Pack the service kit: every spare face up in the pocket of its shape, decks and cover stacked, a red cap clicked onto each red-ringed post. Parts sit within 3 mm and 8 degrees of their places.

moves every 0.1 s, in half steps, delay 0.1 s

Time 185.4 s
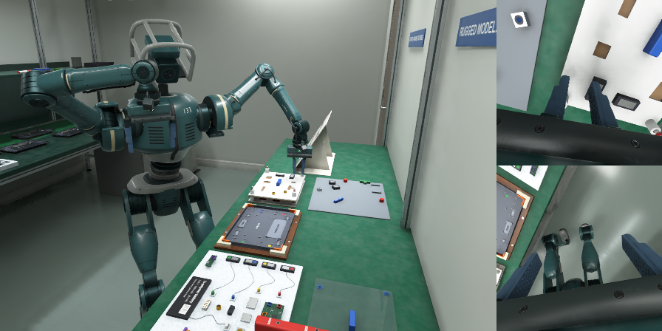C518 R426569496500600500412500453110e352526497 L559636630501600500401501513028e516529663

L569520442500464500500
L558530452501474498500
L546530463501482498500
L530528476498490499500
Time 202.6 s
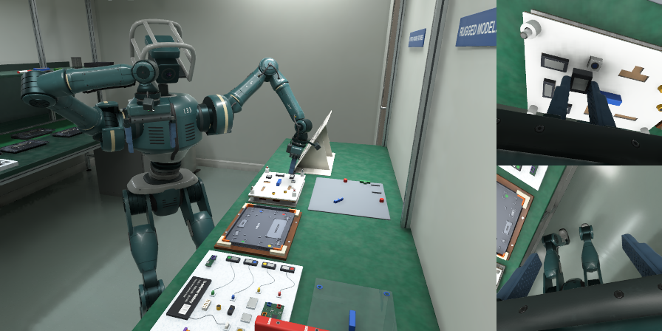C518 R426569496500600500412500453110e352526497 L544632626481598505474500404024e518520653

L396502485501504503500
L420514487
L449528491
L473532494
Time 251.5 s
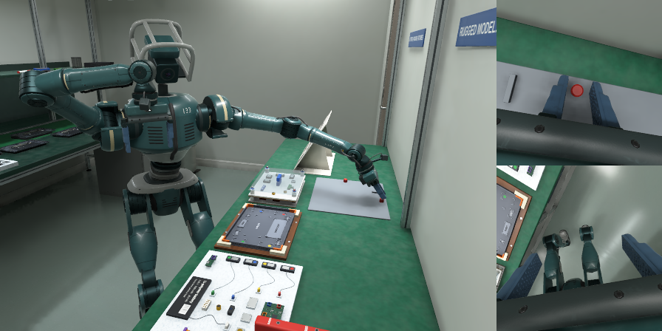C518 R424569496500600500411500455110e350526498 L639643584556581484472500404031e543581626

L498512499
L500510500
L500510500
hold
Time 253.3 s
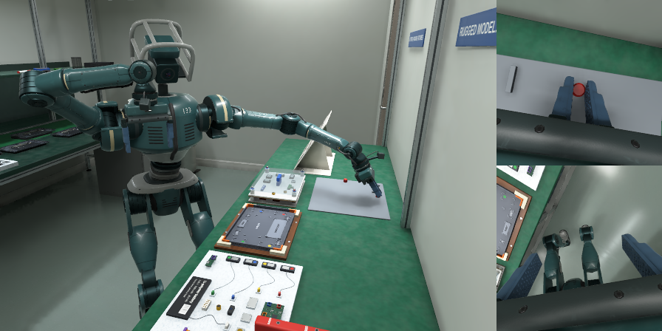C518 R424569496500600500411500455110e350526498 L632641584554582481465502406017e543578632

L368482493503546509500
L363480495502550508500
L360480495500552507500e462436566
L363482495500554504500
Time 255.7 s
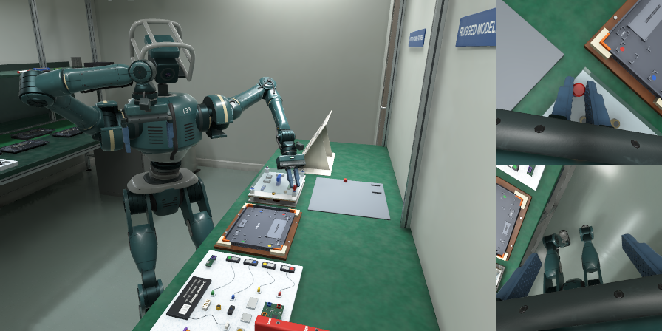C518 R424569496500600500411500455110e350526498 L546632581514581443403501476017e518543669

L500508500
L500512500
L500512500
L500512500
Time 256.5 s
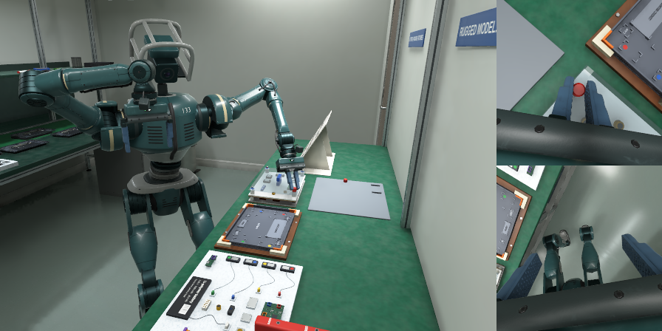C518 R424569496500600500411500455110e350526498 L546635581515580442403502476017e520545668

L500510500
L500506500
L500504500
hold
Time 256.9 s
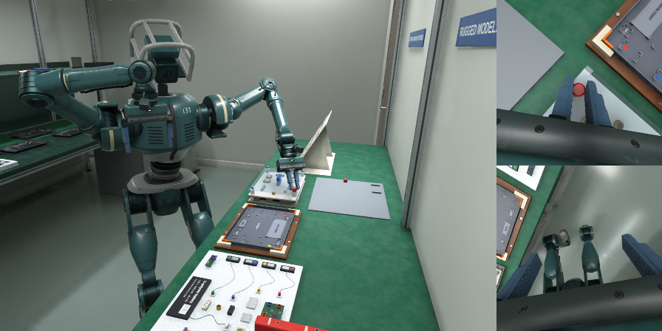C518 R424569496500600500411500455110e350526498 L546635581515580442403501476017e520544668

hold
L500502500501500503509
L500498500
L500496500
L500494500500500500509
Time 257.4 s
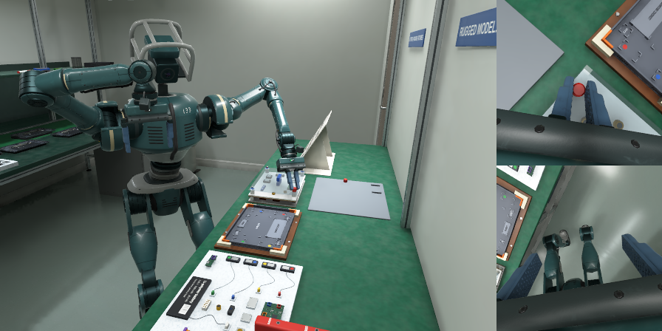C518 R424569496500600500411500455110e350526498 L546635581514581443403500476017e520544668

hold
L500494500498500499509
hold
L500496500500500500509
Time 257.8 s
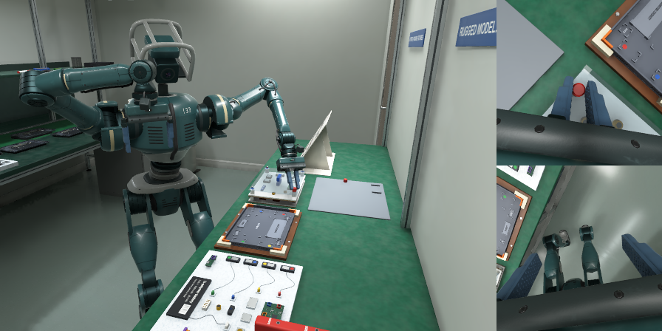C518 R424569496500600500411500455110e350526498 L546634581514581443403500476018e520544668

hold
hold
L500498500498500499510
L500498500498500499508
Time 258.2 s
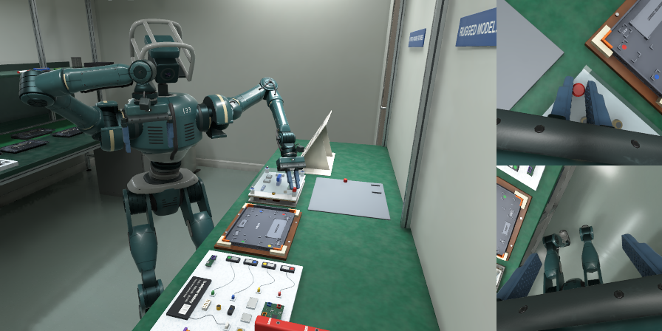C518 R424569496500600500411500455110e350526498 L546634581514581443403500476018e520544668

L499498502
L504484505503500499500
L514474511507502497500
L540486533517506496500
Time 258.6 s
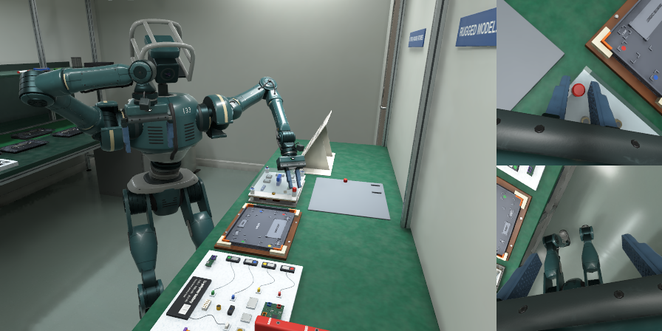C518 R424569496500600500411500455110e350526498 L546632581514581443403501476026e519543669

L567504558528510494500e498506503
L587514575538516493500e508514498
L596518584542518494500e520516487
L601518587545520493500
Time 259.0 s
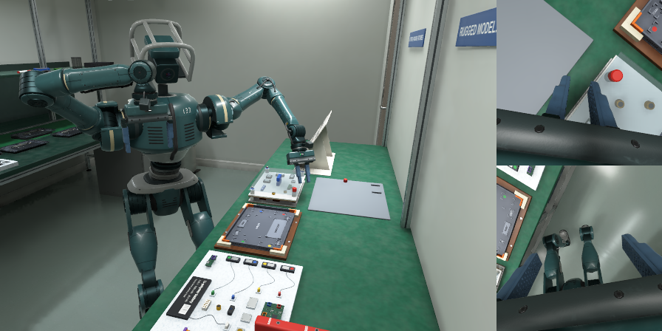C518 R424569496500600500411500455110e350526498 L559632593514590458401508485026e518543669

L602518590548522495500
L600516589549522498500
L599516590549522498504
L601518591546522499500
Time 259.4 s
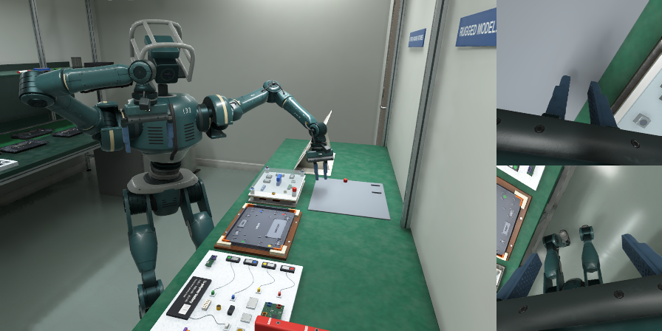C518 R424569496500600500411500455110e350526498 L581635612511599489401511505026e526548663

L600516589540518500500
L598516585535516501500
L589514576529512502500
L576512563522510502500
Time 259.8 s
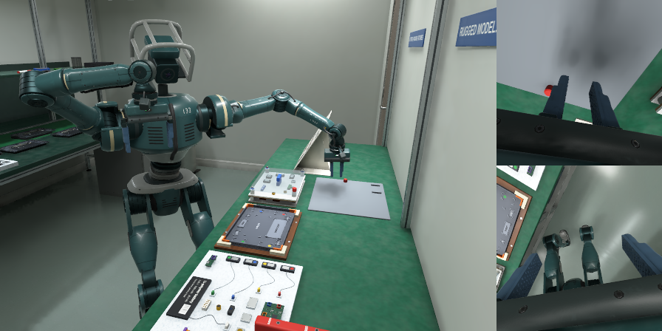C518 R424569496500600500411500455110e350526498 L602638631510598517403506522030e535558654

L558512550516508501500
L538516534513504499500
L518520516
L508512505504502498500
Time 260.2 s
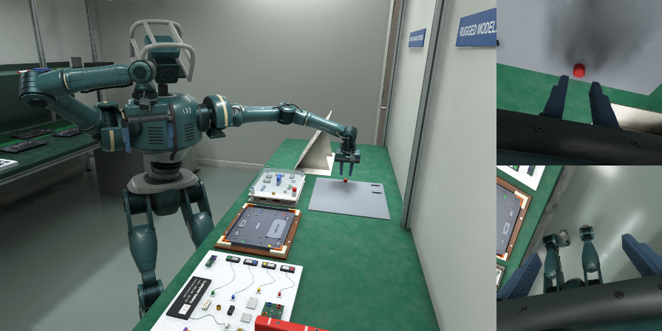C518 R424569496500600500411500455110e350526498 L614641642508596528404500528030e540570645

L503504502
hold
hold
L499504502
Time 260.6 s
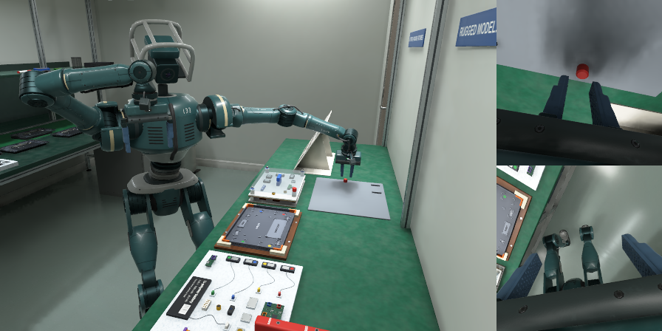C518 R424569496500600500411500455110e350526498 L615642643509595529404501528030e540571643

L498510503
L499512502
L500514500499500502500
L500514500
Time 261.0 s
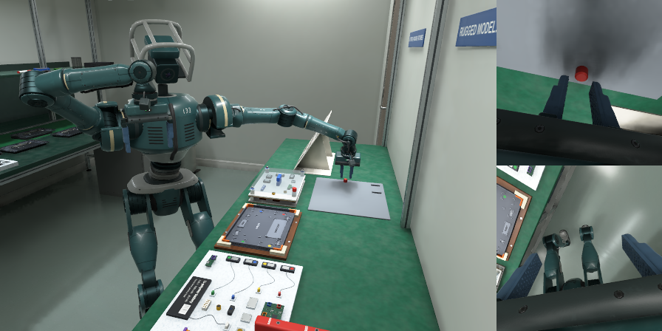C518 R424569496500600500411500455110e350526498 L615644643509595529404501528030e540571644

L500514500
L498514499
L500512500
hold
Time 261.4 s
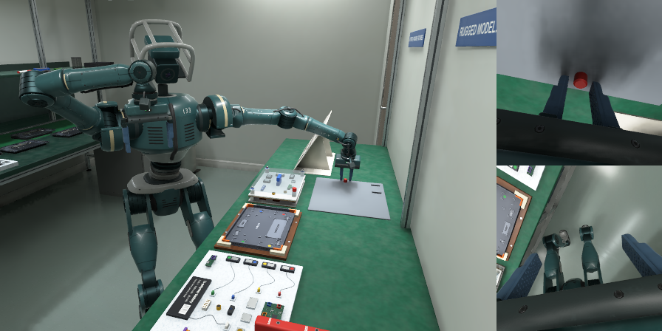C518 R424569496500600500411500455110e350526498 L615647643509595529404500528030e540573642

hold
L500500500500500500470
hold
hold
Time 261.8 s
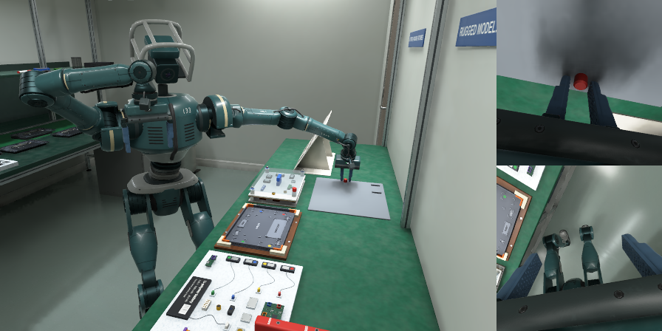C518 R424569496500600500411500455110e350526498 L615648643509595529404500528021e540574642

hold
hold
hold
L497482501500498500500
L492462502498494499500
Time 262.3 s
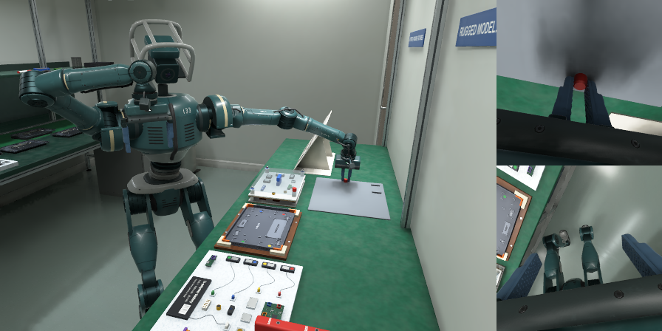C518 R424569496500600500411500455110e350526498 L615648643509595529404500528017e540574642

L465456503493478496500
L432464506489458495500
L404466512485440497500e459412564
L384466513484428499500
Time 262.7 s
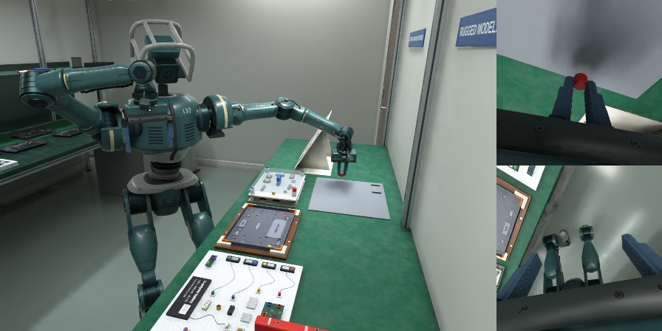C518 R424569496500600500411500455110e351526498 L608640644507596526401504512017e537561650

L374470514486422500500
L374474514489420502500
L374478514490420505500
L374482514491420506500
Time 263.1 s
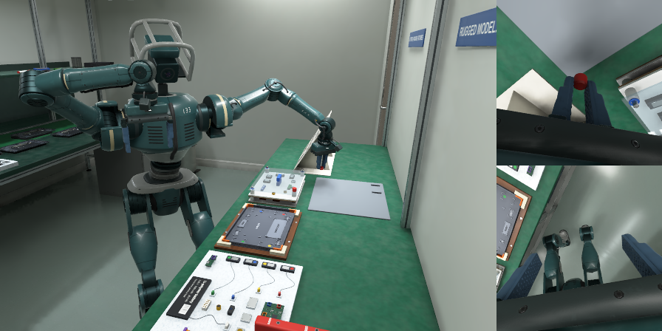C518 R424569496500600500411500455110e350526498 L581633647496598517410504456017e524542663

L371488514493418507500e430446531
L371490514496418509500e432450525
L374492514500418512500e434452517
L376492515503420514500
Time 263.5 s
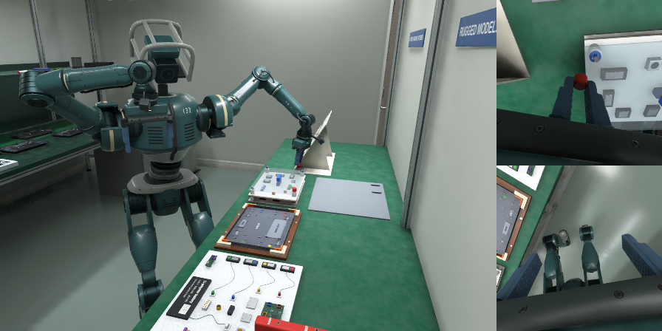C518 R424569496500600500411500455110e350526498 L553630649484599505452497413017e509530669

L386494514503428514500
L399494513503436514500
L418496509504448512500
L436500506505460510500e492464471
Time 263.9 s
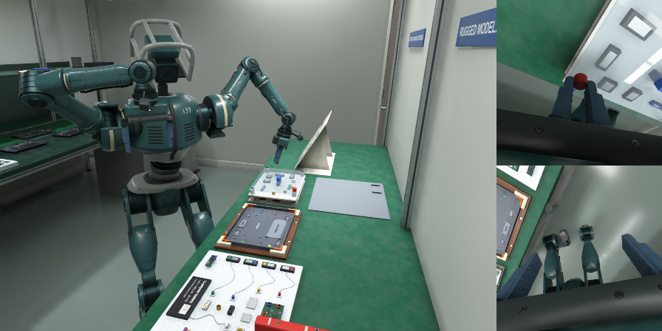C518 R424569496500600500411500455110e350526498 L528629652474596495505497400017e496520670

L465512503503478507500e518476469
L489520502
L499516502
hold
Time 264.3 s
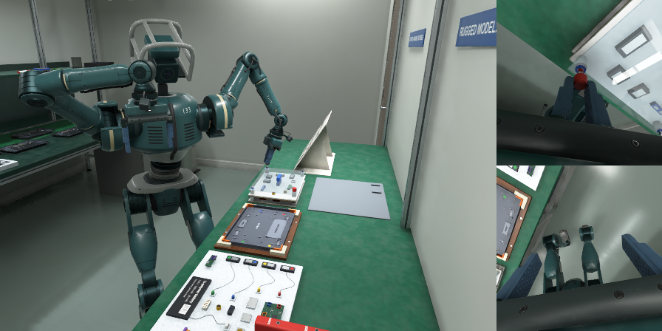C518 R424569496500600500411500455110e350526498 L520631653470595492524499403017e497516666

hold
hold
L500502500499500502500
L498502499
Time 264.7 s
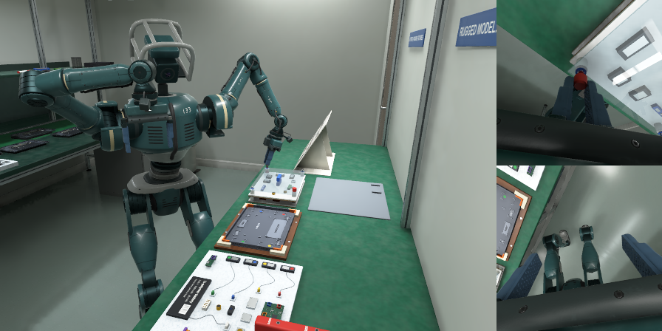C518 R424569496500600500411500455110e350526498 L520632653471595492524499403017e497516666

L498502499
L498502499
L500504500
L500506500
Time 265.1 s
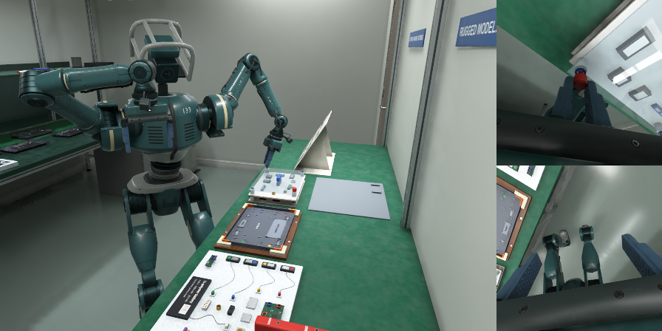C518 R424569496500600500411500455110e350526498 L519632653470595492524499403017e498517666

L500510500
L500512500
L500514500
L501512498
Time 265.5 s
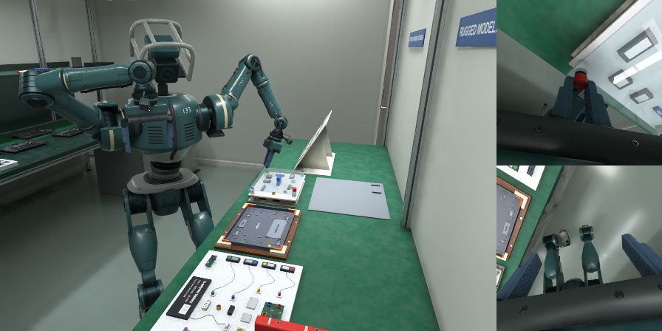C518 R424569496500600500411500455110e350526498 L519634653470595492524499403017e499518666

L501512498
L503514499
hold
hold
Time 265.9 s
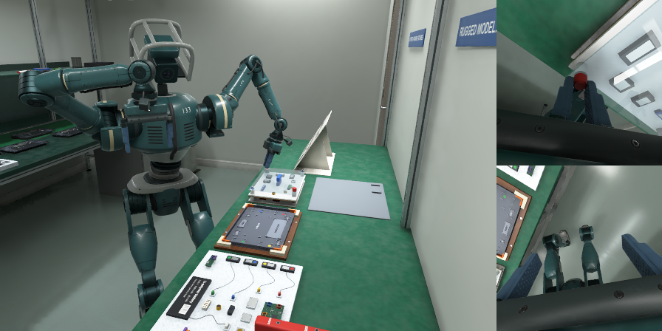C518 R424569496500600500411500455110e350526498 L519635653470595492524500403017e501519666

L503506499
L503502499
L503500499
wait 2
L503498499500500500509
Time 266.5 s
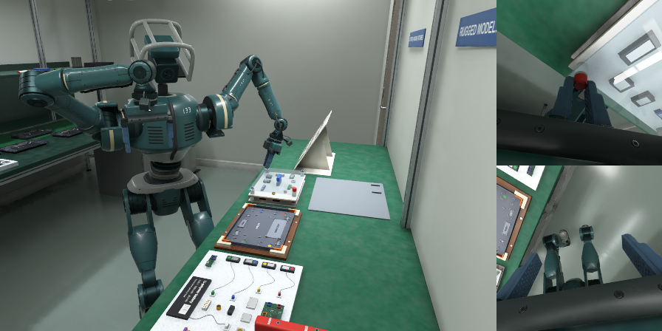C518 R424569496500600500411500455110e350526498 L519635653470595492524499403017e500518666

L503496499
L503492499
L503490499500500500509
L501490498500500500509
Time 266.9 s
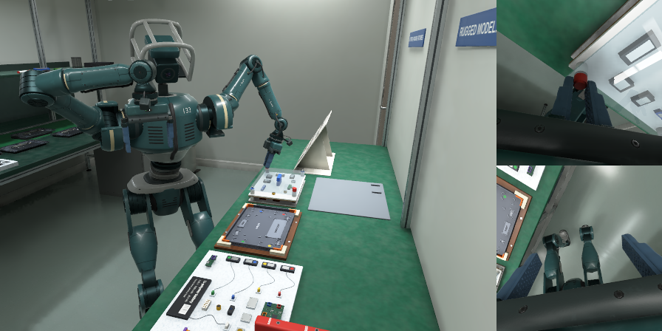C518 R424569496500600500411500455110e350526498 L520635653469595492524500403018e500518666

L501494498500500500509
hold
hold
L498498499500500500510
L498498499500500500508
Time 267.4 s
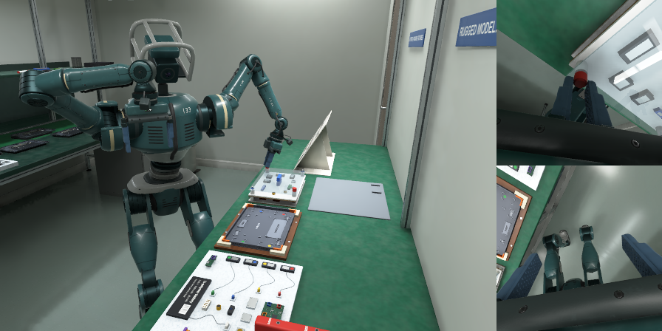C518 R424569496500600500411500455110e350526498 L520634653469595492524500403018e500518666

hold
L500500500
L502490501
L502470501
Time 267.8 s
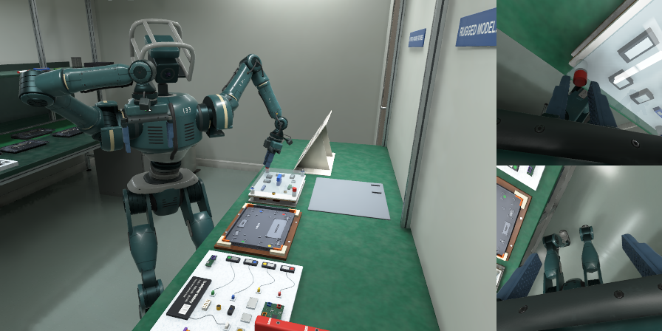C518 R424569496500600500411500455110e350526498 L519634653469595492524500403026e500518666

L503464502e479472484
L504470505499500497500e505464456
L504478505e531454422
L505480503e552456393
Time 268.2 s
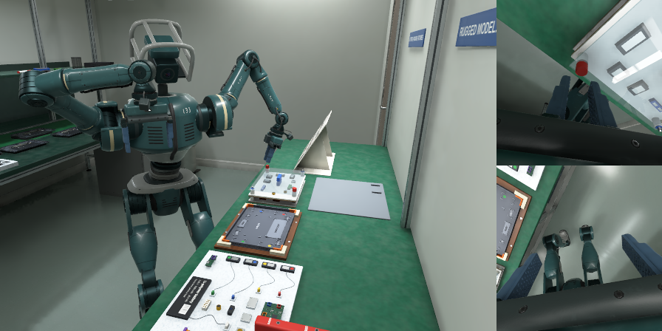C518 R424569496500600500411500455110e350526498 L520628653470595492524499403026e498512661

L506480506e565468370
L505480508e572488359
L506480509502498497500e574510353
L506480509e572532359
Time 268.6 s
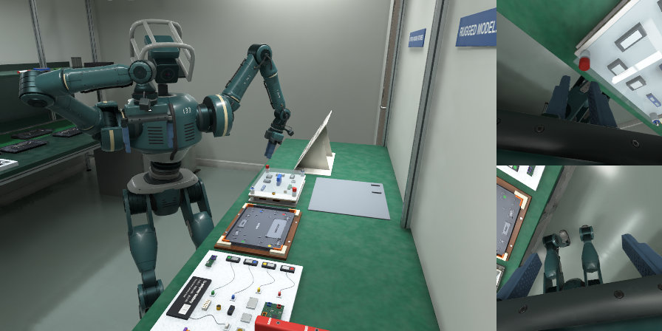C518 R424569496500600500411500455110e350526498 L522623654471595492524499403026e511505634

L511478509500498496500e568554370
L515476510500498496500e563578377
L516470513500500493500e553584396
L517468511501500491500e536570430
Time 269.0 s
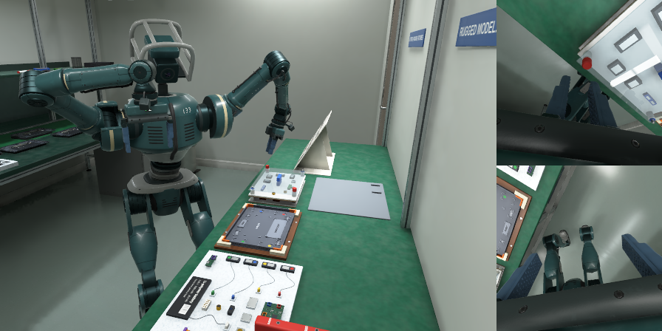C518 R424569496500600500411500455110e350526498 L524618656474596494524500403026e527516604

L517468511502500494500e524552456
L517468511502500494500e515536474
L517464514502500494534e508524484
L521454516502500494500e503512492
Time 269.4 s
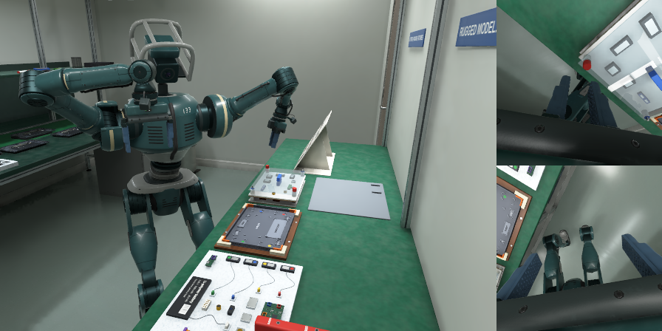C518 R424569496500600500411500455110e350526498 L528611658480598495524500403026e532529593

L521450516502500494500e499502497
L517460511500500496500e499498502
L512476508e500496504
L505490503e501498503
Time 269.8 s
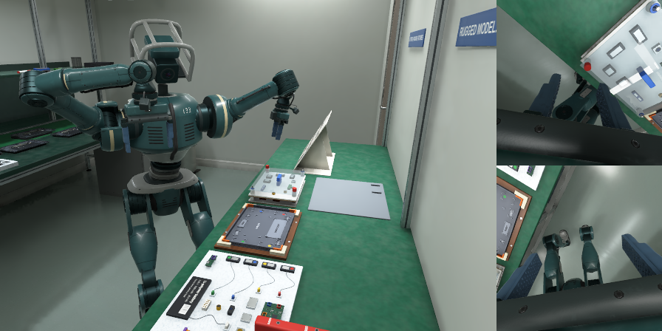C518 R424569496500600500411500455110e350526498 L532601661484599496523500403054e533530591

hold
hold
hold
hold
